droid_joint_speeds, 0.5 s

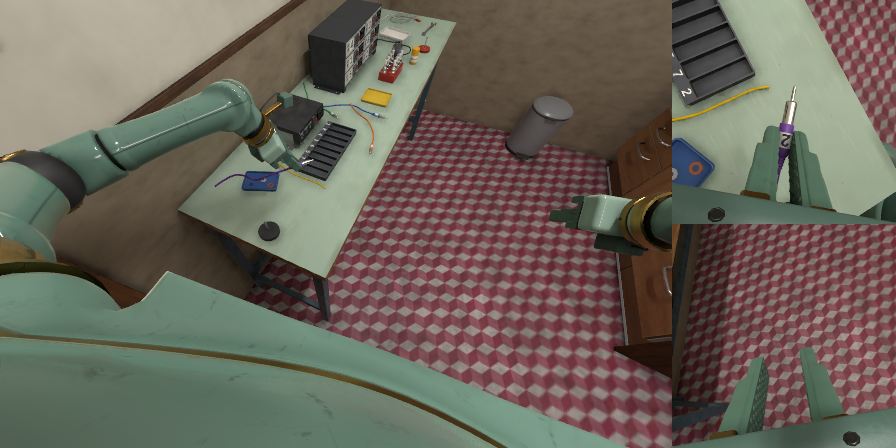R joints 44 64 -45 130 76 -94 78, 460 -278 1064, 57 7 -82, 11 -99 -1, 28. L joints 45 56 -50 102 92 -76 11, 501 271 969, 32 -34 -88, -71 -70 1, 10. Torso joints 409. Base. Camera 107 23 1431, 49 17 -86, 33 -94 0

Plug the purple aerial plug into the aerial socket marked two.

[0.00, 0.00, 0.00, 0.00, 0.00, 0.00, 0.00, 0.75, 0.00, 0.04, 0.00, 0.09, -0.06, 0.00, 0.18, 1.00, 0.000, 0.000, 0.000, 0.000]
